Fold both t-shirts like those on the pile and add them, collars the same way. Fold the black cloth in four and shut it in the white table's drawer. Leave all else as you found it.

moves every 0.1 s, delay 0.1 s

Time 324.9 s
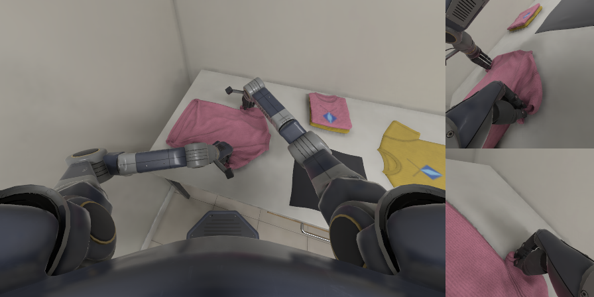C560 R528653399500600501511499599000t513540625i521550626m505551625r487547622l472549610e564604304 L500653317500600500437500422000t516460626i522448626m505453626r488453622l472451610e405604289 E500560

R504488501502500499500 L500487495501502500500
R503484501503500500500 L500486495
R503484501 L500486495500501500500
R503486501502501500500 L500486494500502500500
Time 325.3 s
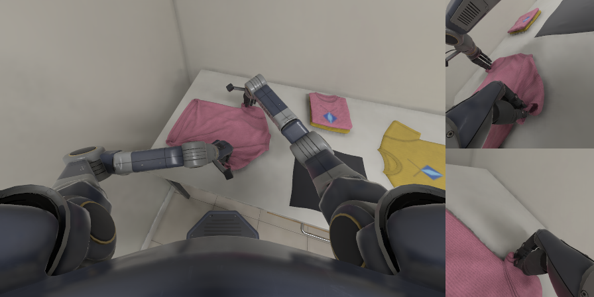C560 R530648400501600503512497599000t513540625i521550626m505551625r487547622l472549610e566604303 L500648315500600500436500423000t516460626i522448626m505453626r488453622l472451610e404602289 E500560

R504487502503500499500 L501487492500503500500
R506488503503500499500 L501488490500504500500
R507488504503500500500 L501489489500505501500
R507487504503500500500 L501489488500505501500
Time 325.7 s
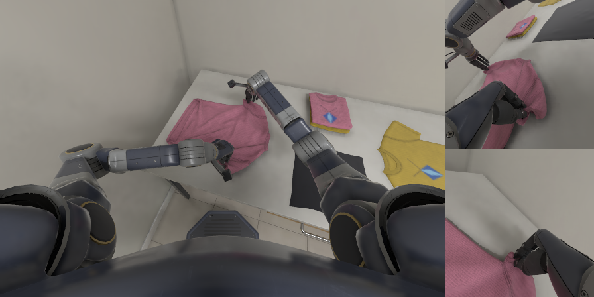C560 R532643401501600507512493599000t513540625i521550626m505551625r487547622l472549610e567603303 L500642312500600500432500427000t516460626i522448626m505453626r488453622l472451610e404600290 E500560

R507487504503500500500 L502488488500504500500e499492505
R507488503503500499500 L501488488500504500500e499492505
R506488503503500499500 L501489488500505500500e499493504
R506489503503500500500 L501490489500504500500
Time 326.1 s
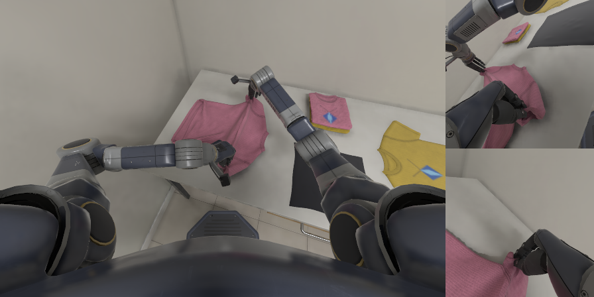C560 R535638404502599511512488599000t513540625i521550626m505551625r487547622l472549610e569602303 L501637307500600501427500431000t516460626i522448626m505453626r488453622l472451610e404597292 E500560

R504493502 L501493493500502500500
L500498497499501500500
hold
L500500499500500500500
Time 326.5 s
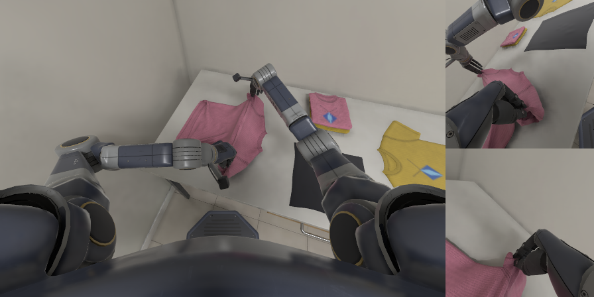C560 R536636405502599513512486598000t513540625i521550626m505551625r487547622l472549610e570602304 L501635305500600500425500434000t516459626i522448626m505452626r488453622l472451610e404596293 E500560

hold
hold
hold
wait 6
R501493501507500499500 L501496502499500501500
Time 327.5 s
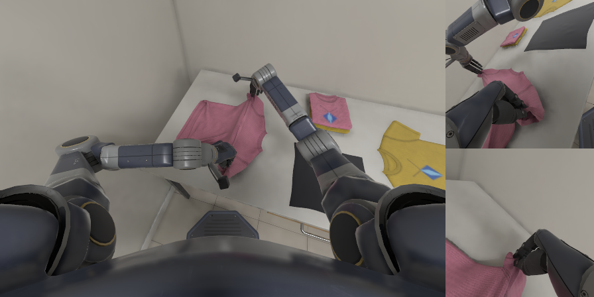C560 R536636405502599513512486598000t513540625i521550626m505551625r487547622l472549610e570602303 L501635305500600500425500434000t516459626i522448626m505452626r488453622l472451610e404596293 E500560

R502487502513500498500 L502493505498500502500
R503486502515500498500 L503492505498500502500
R503486502516500498500 L504491505499500502500
R501486502516499498500e507509490 L504492505498500502500
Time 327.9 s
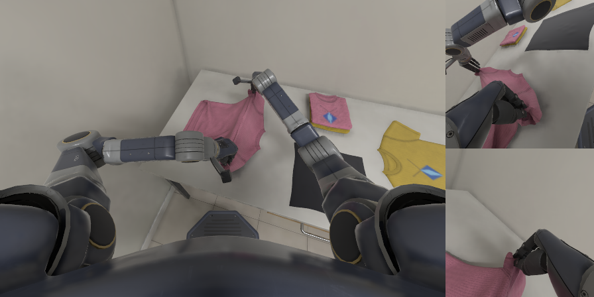C560 R537631407504595531512469594000t513540625i521550626m505551625r487547622l472549610e572606300 L502632307497600498425496434000t516459626i522448626m505452626r488453622l472451610e406594296 E500560

R501486503515500498500 L503492505498500502500
R502486503515500498500 L503492506498500502500
R502487502515499498500 L503492505
R501493501509500499500 L502495502499500501500
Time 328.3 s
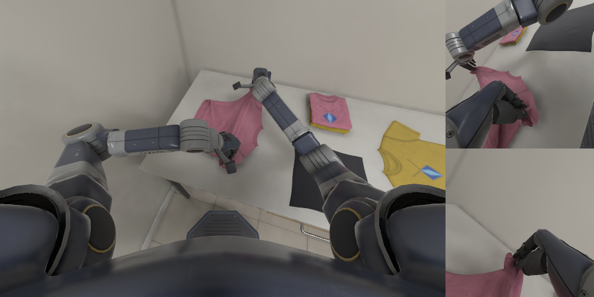C560 R538624409506585552510448585000t513540625i521550626m505550625r487547622l472549610e574610295 L503629310494600495425492434000t516459626i522448626m505452626r488453622l472451610e409591300 E500560

R500497500503500500500 L500498500
R500499500501500500500
hold
hold
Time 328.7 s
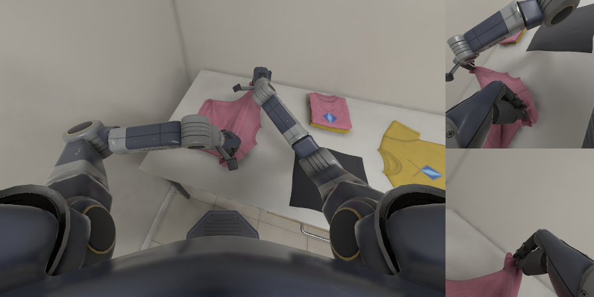C560 R538623410507582557509443582000t513540625i521550626m505550625r487547622l472549610e574612294 L504628311494600494425491434000t516459626i522448626m505452626r488453622l472451610e410590301 E500560

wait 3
R498508499 L499507498
R497516499 L497514498
R496520499 L496516499
R495520499 L496516499e493505493
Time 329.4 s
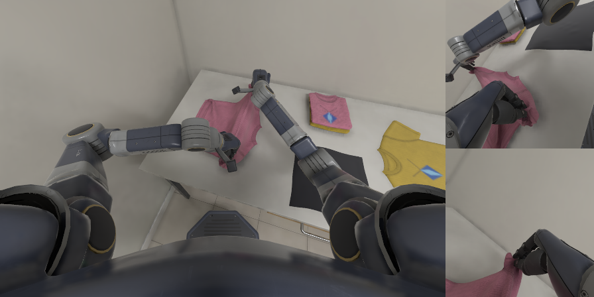C560 R537628410507582557510443582000t513540625i521550626m505550625r487547622l472549610e573614292 L503632310494600494425491434000t516459626i522448626m505452626r488453622l472451610e408593299 E500560

R495520499 L496517499501500500500
R496519498 L496516499
R496517497500500500500 L496514498
R496514495498500500500 L496513496
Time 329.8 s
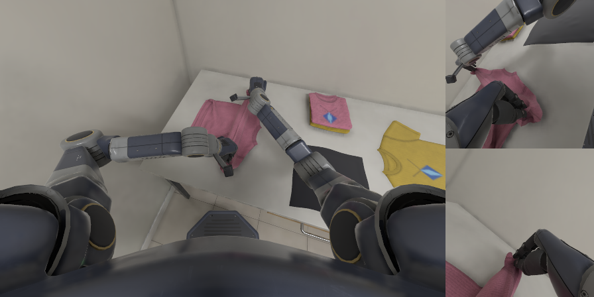C560 R535636409507582557510443582000t513540625i521550626m505550625r487547622l472549610e571616291 L501639310494600495425492434000t516459626i522448626m505452626r488453622l472451610e407595297 E500560

R496513494497500500500 L495512495
R496513495497500501500e499500501 L495512495
R495513495498500501500e499500501 L496512496
R496512495498500500500 L496512495
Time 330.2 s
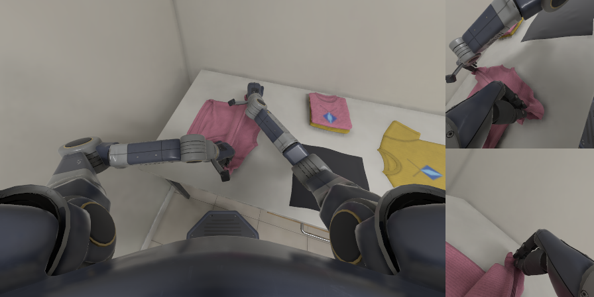C560 R533643407506584553510446584000t513540625i521550626m505551625r487547622l472549610e569617290 L499644309494600495425492434000t516459626i522448626m505452626r488453622l472451610e404597293 E500560

R495513494497500500500 L496512495
R495512494497500500500 L496511495
R497507496
hold
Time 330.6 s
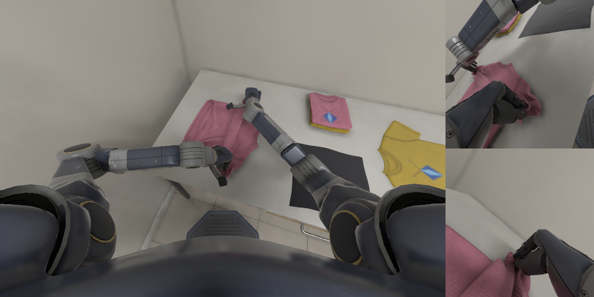C560 R531648405506586550510450586000t513540625i521550626m505551625r487547622l472549610e568617290 L498650308494600495425492434000t516459626i522448626m505452626r488453622l472451610e402600290 E500560

L500500499
hold
Rt506536481 Lt504461480i496524489
Rt505525489i499489495m500498498r499505500l499505501 Lt502473487i497515493m500503496r499494500l499495500
Rt503502497i500507500m499510500r500513501l498515501 Lt500497496i499497499m499490499r499485501l498485501
Rt502485500i499517500m500513500r500524502l500521500 Lt500515499i500485499m499477502r499481501l500479500
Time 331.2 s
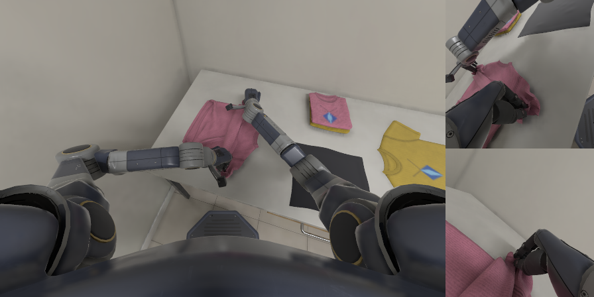C560 R531649405506587550510450586000t513540625i522551626m505551625r487548622l472550610e568618290 L497650307494600495425492434000t515459626i521447626m505452626r487452622l472450610e402600289 E500560

Rt502481500i499519499m500517500r500516500 Lt500519500i501484500m500481501r500481500l501483499
Rt501480501i499515499m500512501r500510499l501507499 Lt500519500i500485499m500486499r501490499l502491499
Rt500492500i500506499l501504499 Lt500508500i500494500m500496499l501496499
Rt500499500i500501500m500502500 Lt500501500m500499500
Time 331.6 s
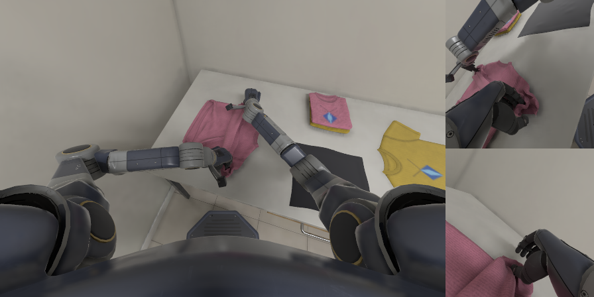C560 R531649405506586550510450586030t515524624i521570625m504568625r487569622l472570610e568618290 L497650307494600495425492434029t515475625i521431626m504431626r487430622l472429609e402600289 E500560

Ri500499501 Li500501500l500499500
Lm500501500
Ri500499500
hold
R501499499 L500499499
R502493501498500501500 L500493498
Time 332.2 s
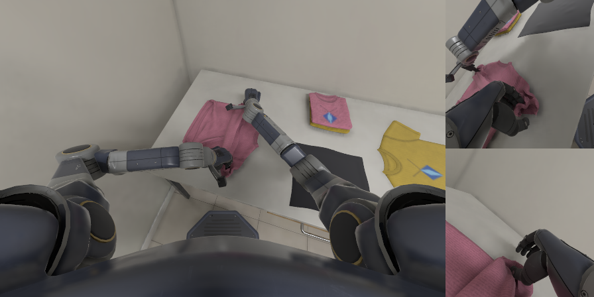C560 R531649405506586550510450586032t516523624i521570625m504570625r487570622l472573609e568618290 L497650307494600495425492434031t515476625i521430625m504430625r488430622l472427609e402600289 E500560

R503487502497500501500 L499488498501500499500
R504483503496500501500 L499486498
R504484503496500501500 L498485498501500499500e498491504
R503484503496500501500 L498485497
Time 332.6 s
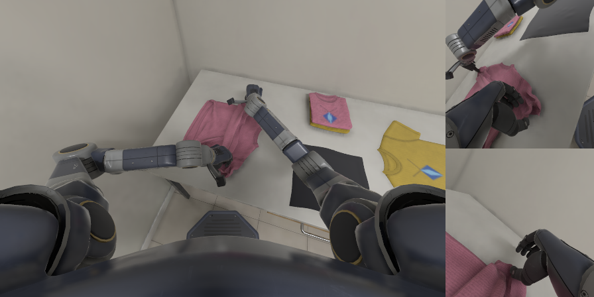C560 R532644406505589545511454588032t516523624i521570625m504570625r487570622l472573609e569615292 L497645307495600496425493434031t515476625i521430625m504430625r488430622l472427609e401599289 E500560

R506483502495500500500 L499484498501500499500
R520477501491500501500 L499478500501500498500
R535473500486500502500 L500472500502500498500
R542470500484500502500e521470516 L501469501502500498500
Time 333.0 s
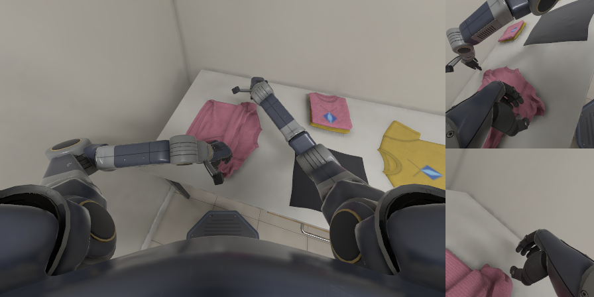C560 R539636407504594535511465593032t516523624i521570625m504570625r487570622l472573609e572610296 L497636307497600497425496434031t515476625i521430625m504430625r488430622l472427609e400595291 E500560

R539472499484500502500 L501471501502501498500
R523482499490500501500 L501482500
R506493499
R500499499499500500500
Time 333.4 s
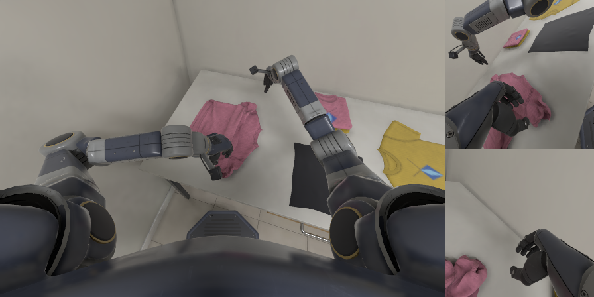C560 R551627407502598517512483598032t515523624i521570625m504570625r487570622l472573609e579600302 L497627307499600500424499434031t515476625i521430625m504430625r488430622l472427609e400591293 E500560

hold
hold
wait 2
R494507488498498500500t500502500i500499500r500498499l500497500 L510507505500498499500t500497500i500501500m500501500r500502500l500503500
R489514477496497500500t500512498i500494499m500497500 L521514512500495499500t501490498i500505499m500503499
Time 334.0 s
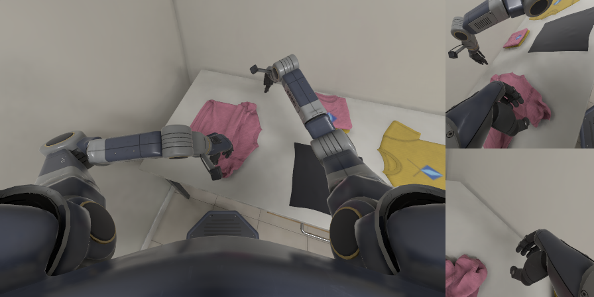C560 R552627407502599517512483598032t515523624i521570625m504570625r487570622l472573609e579599302 L497627307499600500425499434031t515476625i521430625m504430625r488430622l472427609e400591293 E500560

R489517474495497501500t500503500i500499500m500499500 L526516513500495500500t500496499i500502500m500501500e527508516
R490516474494496501500t501513497i500493499m500496499 L527516513501495500500t501491498i500505499m500503499e527506515
R488516474494496500500t499496501i500501500m500499500 L526516513501495500500t499504501i500500501m500501501
R488516474494497500500t500504499i500498500m500499500 L525516513501495499500m500501500
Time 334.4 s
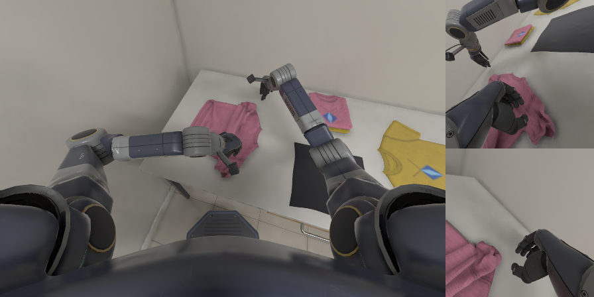C560 R547634396500600510507490599022t516531623i521566625m504568625r487568621l472570609e580605297 L507634313500600500429500429022t516469623i521433625m504432625r488432622l472430609e411595299 E500560

R488516474494497500500t499493502i500503501m500500501 L525516513501495499500
R489516476495496500500 L523516512500496499500i500499500
R493516485 L514516507t500501500
R497516495e500503497 L504516502501499500500
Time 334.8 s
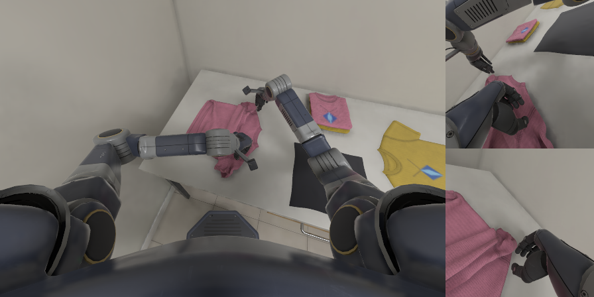C560 R542641385500600502501498600023t515529624i521566625m504567625r487568621l472570609e580611292 L518641320500600500435500424025t515473624i521433626m504433625r488432622l472430609e422599302 E500560

R499516499499500500500t500499500 L499516499
R500515499 L499516499e498505496
R499516499 L499516500e498504497
R499515499 L500515499
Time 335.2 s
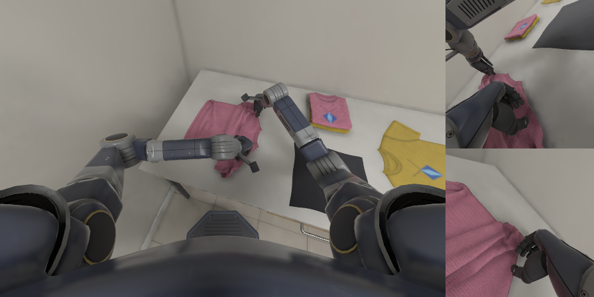C560 R541649384500600500501500600026t515527625i521567625m504567625r487568621l472570609e580613290 L519649321500600500435500424026t515474624i521433626m504433625r488432622l472430609e423602301 E500560

R500509499 L500509499
L499502499
hold
hold
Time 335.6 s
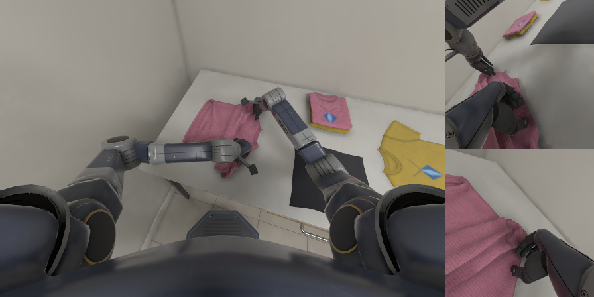C560 R541653384500600500501500600026t515527624i521567625m504567625r487568621l472570609e579614289 L519653321500600500435500424026t515474624i521433626m504433625r488432622l472430609e423604300 E500560

hold
R499500499 L500501499
R499501499 L500502499
R499502499 L500502499
L499502499
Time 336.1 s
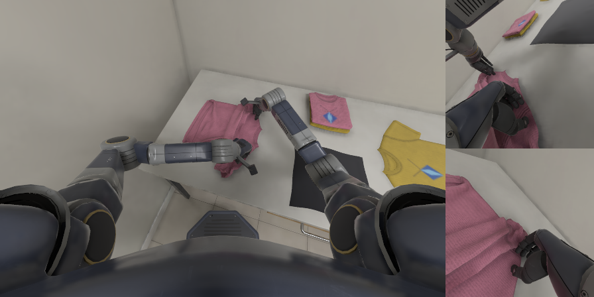C560 R541653384500600500501500600026t515527624i521567625m504567625r487568621l472570609e579614289 L519653321500600500435501424026t515474624i521433626m504433625r488432622l472430609e423604300 E500560

R500501499
R500502499 L500502499
R500503499i500501500 L500503499
Lm500499501
Rt501500500
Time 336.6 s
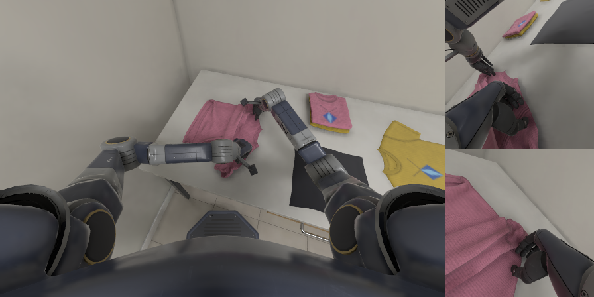C560 R541653384500600500501500600026t514526624i521567625m504567625r487568621l472570609e579614289 L520653321501600501435501424026t515474624i521433625m504433625r488432622l472430609e423604300 E500560

Lt501499500
Rt501499500
hold
Rt501504500i500497500m500496500r500497500l500496500 Lt501496500i500504500m500504500r500505500l500504500
Ri500496500m500495500r500496500l500495500 Lt500495500i500505500m500505500l500505500
R500503498t500505500i500496500m500495500r500496500l500495500 L500503500i500505500m500505500r500505500l500505500
R500503497t500505500i500495500m500495500r500496500l500495500 Lt500496500i500506500m500505500r500505500l500505500
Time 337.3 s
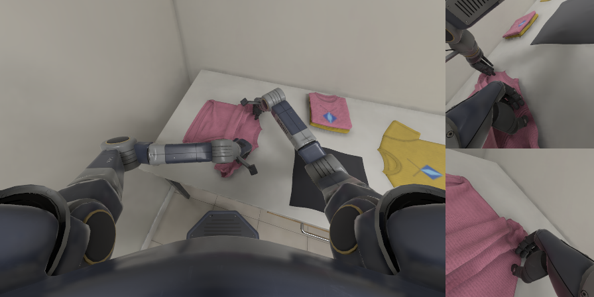C560 R541653384500600500501500600020t515529624i521564625m504563625r487565621l472566609e579614289 L520653321501600501435501424019t515471624i521436626m504437625r488436622l472434609e423604300 E500560

Ri500495500m500495500r500496500l500495500 L500503500t500496500i500506500m500505500r500505500l500505500
R500503498t500505500i500495500m500495500r500496500l501495500 Lt500495500i500506500m500505500r500506500l501505500
R500503498t500505500i500495500m500494500r500496500l501495500 L500503500t500495500i500506500m500505500r500506500l501505500
R500503497t500505500i500495500m500494500r500496500l500495500 Lt500495500i500507500m500505500r500506500l500505500
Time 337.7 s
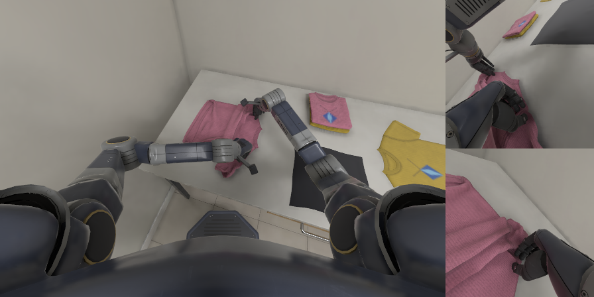C560 R541653384500600500501500600011t515533625i521559625m504557626r487561621l472560609e579614289 L520653321501600501435501424009t515467625i521442626m504443625r488443622l472440609e423604300 E500560

Rt500506500i500495500m500494500r500496500l500495500 L500503500t500494500i500507499m500505500r500506500l500505500
R501503497t500506500i500495500m500494500r500496500l500495500 Lt500494500i500508499m500505500r500506500l500505500
Rt500507499i500494499m500494499r500496500l500495500 Lt500493499i500507498m500506499r500506500l500505500
Rt500508499i500494499m500495499r500495500l500495500 L499503500t501497499m500506499l500505500
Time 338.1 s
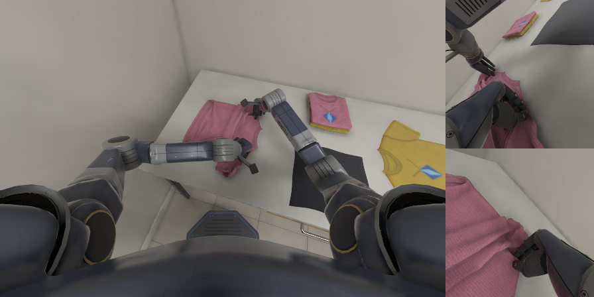C560 R541653383500600500501500600000t515537625i521553626m504551626r487556621l472553609e579615289 L520653322501600501435501424001t514464626i521448626m504448626r487450622l472447609e424604300 E500560

Rt500504499i500494499r500495500 Lt501488496i499506498m500503498
Rt501510497i500496498m500496498r501493500 Lt503474490i498513495m501506496
Rt502524491i499489495m501492496 L499502499t504462482i498519491m501509494
R500504498t504536483i498483492m501489494 Lt505460480i498521490
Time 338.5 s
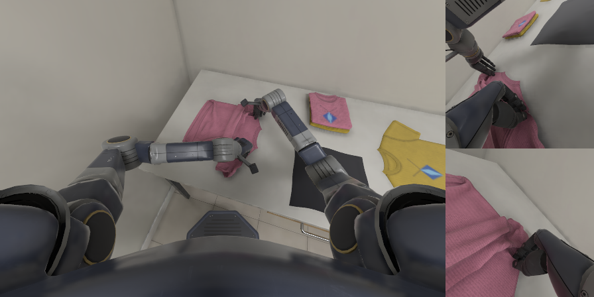C560 R541653383500600501501499600000t515537625i521549625m504549626r488548622l472549609e579615289 L520653322501600501435501424000t514462625i520448626m504449625r487453622l472451609e424604300 E500560

Rt505540480i498482491m501488494r500499500
hold
Lm502511495
Rm499488493
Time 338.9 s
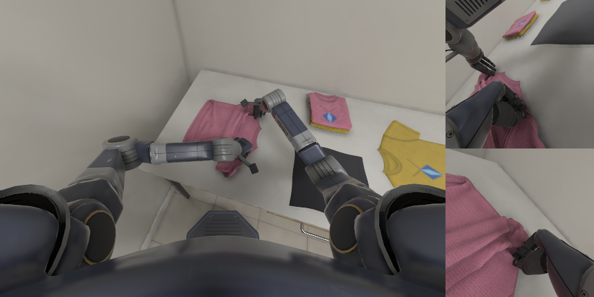C560 R541653383500600501501499600000t516540625i521551626m506549626r488547622l472549609e579615288 L520653322500600501435501424000t515462625i522448626m503448625r487453622l472451609e424604300 E500560

hold
hold
Lm499512494
R501502499 L500501499
R503497499 L502496498499501500500
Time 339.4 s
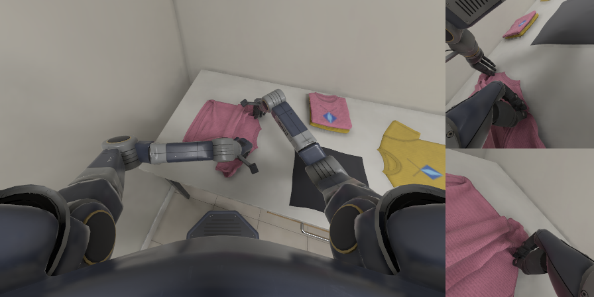C560 R541653383500600501501499600000t516540625i521551626m507549626r488547622l472549609e579615288 L520653322500600501435501424000t515461625i522448626m505448626r487453622l472451609e424604300 E500560

R505491499 L504490498
R506486498 L505486497500501500500
R505484498 L505484497500501500500
R504484498 L505484497500502500500
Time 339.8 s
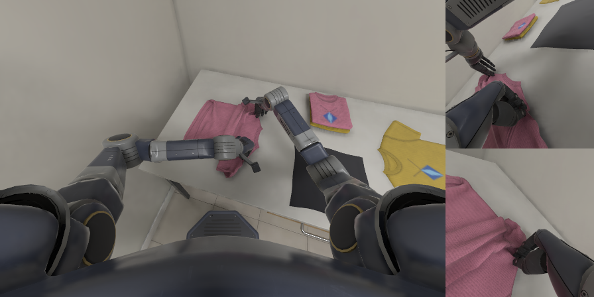C560 R543650382500600500501500600000t516541625i521552626m507549626r488547622l472549609e580614288 L522649321500600500434500425000t515457624i522447626m503450626r487453622l472451609e425602301 E500560

R504484498 L505485497
R505484498 L504486497500501501500
R506486498 L506487497e507490508
R510492496 L510492496500501500500
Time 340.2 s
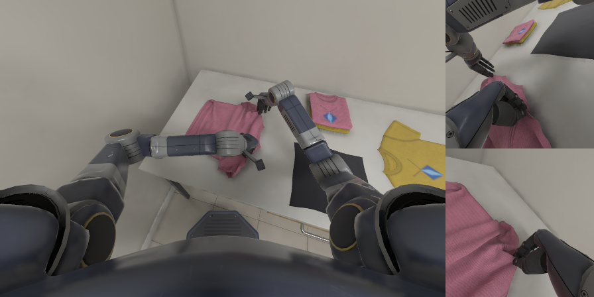C560 R545643382500600500501500600000t516542625i522552626m507549626r488547622l472549609e582613289 L524643320500600500433500426000t515457624i522447626m503450626r487453622l472451609e427600304 E500560

R515498495 L515498494500502500500
R516501494 L517501493
R517500494 L517500493500501500500
R517500494 L516500493500501499500
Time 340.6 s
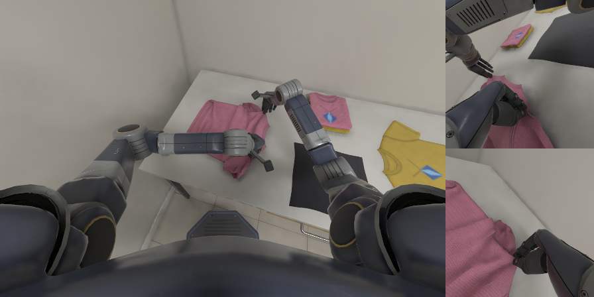C560 R551642380500600500501500600000t516542625i522552626m507549626r488547622l472549609e584613286 L530641318499600500431499427000t515457624i522447626m503449626r487453622l472451609e433598306 E500560

R516500494e508500493 L515500493500502499500
R515500494e508500493 L515501493
R516500494 L516500493500501500500
R516500493 L516500493500501500500
